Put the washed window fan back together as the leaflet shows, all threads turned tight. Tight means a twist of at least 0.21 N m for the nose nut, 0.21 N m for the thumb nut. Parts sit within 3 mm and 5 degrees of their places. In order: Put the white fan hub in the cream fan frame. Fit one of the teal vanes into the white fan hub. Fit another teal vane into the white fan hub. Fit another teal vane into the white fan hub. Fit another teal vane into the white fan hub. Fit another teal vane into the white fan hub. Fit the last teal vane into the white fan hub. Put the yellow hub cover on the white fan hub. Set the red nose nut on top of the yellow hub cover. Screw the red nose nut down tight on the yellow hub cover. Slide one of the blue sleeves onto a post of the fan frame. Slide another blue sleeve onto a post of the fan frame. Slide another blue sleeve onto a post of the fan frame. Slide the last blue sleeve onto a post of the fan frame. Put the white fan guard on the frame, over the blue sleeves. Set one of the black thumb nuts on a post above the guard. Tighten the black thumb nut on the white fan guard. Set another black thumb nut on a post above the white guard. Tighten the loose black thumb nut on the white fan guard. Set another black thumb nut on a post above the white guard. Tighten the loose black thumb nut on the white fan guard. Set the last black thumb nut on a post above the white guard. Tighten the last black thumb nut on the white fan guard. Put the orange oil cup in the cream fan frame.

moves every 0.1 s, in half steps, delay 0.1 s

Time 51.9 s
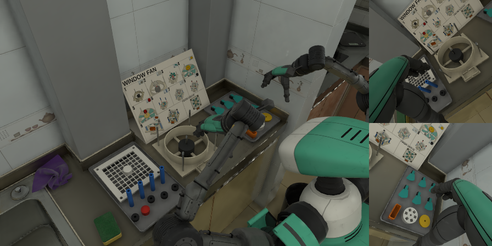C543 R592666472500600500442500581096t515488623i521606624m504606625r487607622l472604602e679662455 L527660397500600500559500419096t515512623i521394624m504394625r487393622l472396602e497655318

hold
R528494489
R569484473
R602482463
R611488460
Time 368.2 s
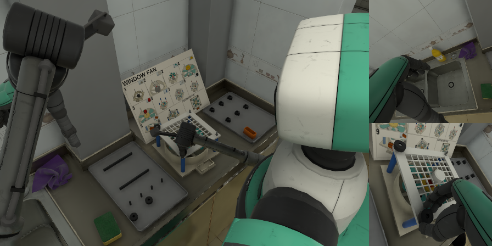C543 R500702426499600500505500600027t515523625i524566625m506565624r490540557l478541552e583672384 L444582334500600501587500451096t515512623i521394624m504394625r487393622l472396602e455591259

R499500498501394498500m500503501r500500502l500500502
R501500498501386498500t499500499m500503501r500501505l500500503
R501498496500384500500t499501500r500500505l500500503e590438590
R501498496500384500500m501501500r500500503l500500503
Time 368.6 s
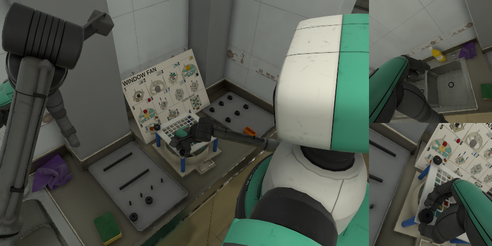C543 R500702426500600501433500574031t516523624i524569625m506569625r490541562l478541555e602663400 L444582334500600501587500451096t515512623i521394624m504394625r487393622l472396602e455591259

R500500494500384500500r500500502
R499502496500386500500t500501500r500500502
R499500498498390501500r500500502l501500501
R501498502498398501500r500500502l501498503
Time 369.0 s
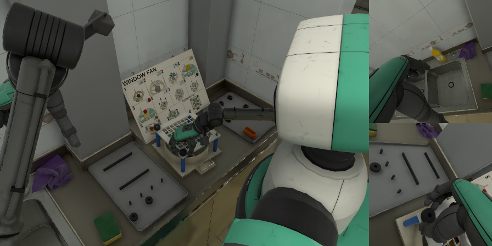C543 R500703425501600501400501501030t515524625i524569625m507569625r490540564l478541557e608644421 L443582334500600501587500451096t515512623i521394624m504394625r487393622l472396602e455591259

R502500506501402502500r500500502
R501500504501400502500
R499500502498394501500t500504500i500496500m500496500
R498500501498390501500t500506500i500495500m500495500
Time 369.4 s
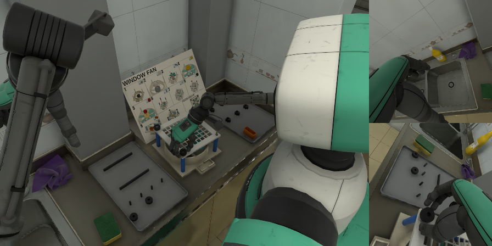C543 R501703426500600501425501434029t516525625i524569625m507569625r490540566l478539560e597641428 L444582334500600501587500451096t515512623i521394624m504394625r487393622l472396602e455591259

R498498499498400501500i500495500m500495500
R499498498500440500500t499500500i500494500m500495500
Rt499502500i499499500m500499500
Rt499508498i499497499m500498499r500500499l500500499
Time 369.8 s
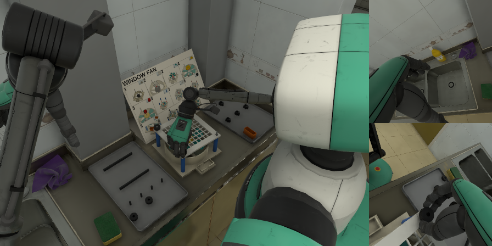C543 R500702425499600500462500407023t516526625i524564626m507564626r490540566l478539560e586643428 L443583334500600501587500451096t515512623i521394624m504394625r487393622l472396602e455591259

R502498499500514500500t500514496i499496498m499496498r500500497l501500497
R500500500498556499500t500517495i499493498m499494497
R500498500498592499500r500500497l501501497
R499498498500606500500t502516496i499493498m500494498r500500497l501501497
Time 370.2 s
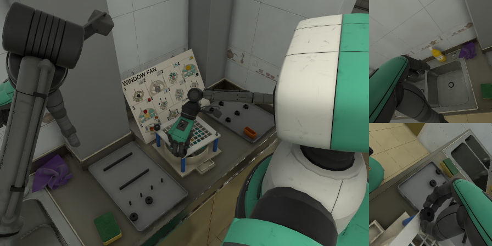C543 R501703426500600500432500427020t515529624i524564625m506564625r490540563l479539557e595642428 L443583334500600501587500451096t515512623i521394624m504394625r487393622l472396602e455591259

R499498498500606500500t502515496r500500497e574482488
R499496498498600501500m500493498r500500497l500500498
R499496496499596502500r500500497l500500498e543516470
R497498497498598501500
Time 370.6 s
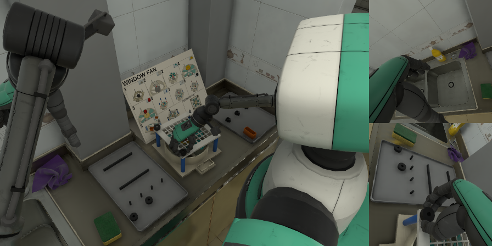C543 R501703426500600500400500492020t514529624i524563625m506564625r490540559l479540554e607641424 L443583334500600501587500451096t515512623i521394624m504394625r487393622l472396602e455591259

R498496499498608501500t504515496r500501498l500501498
R498496501500614500500
R499496502500616500500
R499496502500614500500t504516496r499501499l500501499
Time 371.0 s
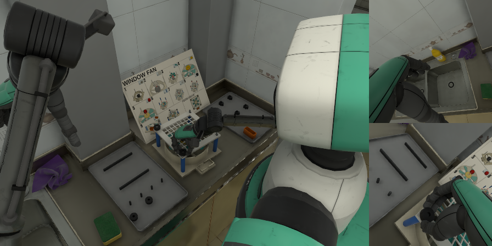C543 R501703425499600499424500565020t515528625i524563625m506564625r491541558l479541552e605658406 L444582334500600501587500451096t515512623i521394624m504394625r487393622l472396602e455591259

R499498502499614498500
R501498504499614498500
R501498502499614496500r500501499
R498498501501582496500
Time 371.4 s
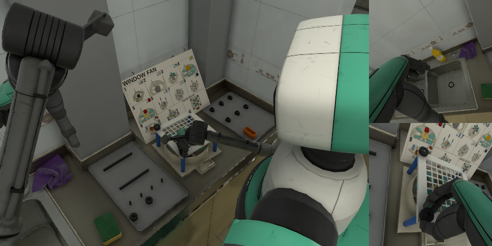C543 R500703425498600499496501600020t516527625i524563625m506562625r490542557l478542551e586671388 L443582334500600501587500451096t515512623i521394624m504394625r487393622l472396602e455591259

R498498501501538496500
hold
hold
Rt503515496i499495499m500496498
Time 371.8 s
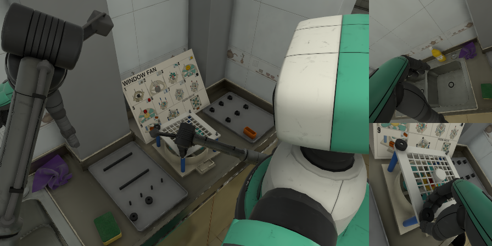C543 R500703425499600500513500599020t516527625i524563625m506562625r490542556l478542551e581672385 L443582334500600501587500451096t515512623i521394624m504394625r487393622l472396602e455591259

Rt501507498i499498499m500498499
Rt499500500i500501500m500501500
R501498502500494500500t500499500m500501500
R501498502500456500500t500499500i500502500m500502500e545490530
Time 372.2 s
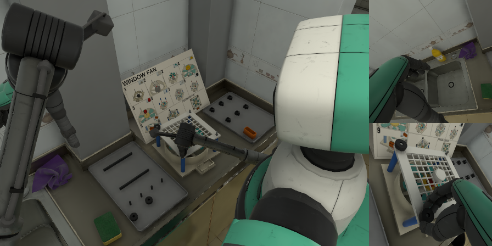C543 R500702425499600500513500599023t515525625i524563625m506563625r490542556l478542551e581672385 L443583334500600501587500451096t515512623i521394624m504394625r487393622l472396602e455591259

R500500500499412498500t500499500i500503500m500503500
R501500498501390498500t500498499i500504500m500504500
R501498498502386499500t499499499i500504500m500504500r500500503l500499501e598444581
R499500496500384500500t499500499m500503500r500499504l500498505
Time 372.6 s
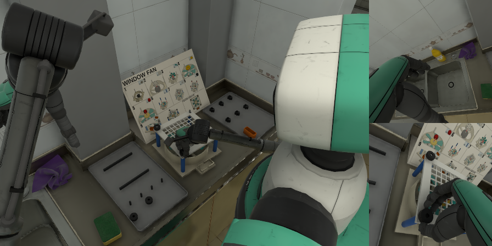C543 R500702426500600501444499583029t515523625i524568625m506567625r490542557l478541551e600664399 L444582334500600501587500451096t515512623i521394624m504394625r487393622l472396602e455591259

R498500494500384500500r500500505l500499504
R498500494500384500500t500501500r500499504l500499503
R499500496498386501500t500501500r500500503l500500502
R501500502498394501500
